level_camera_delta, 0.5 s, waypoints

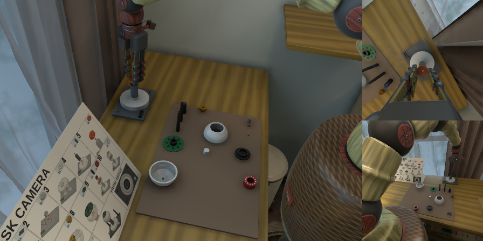R -123 693 941, -1 100 1, -76 -1 65, 31. Camera 829, 4 69 72, 100 -6 0

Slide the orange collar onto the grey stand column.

R501515499499500499489
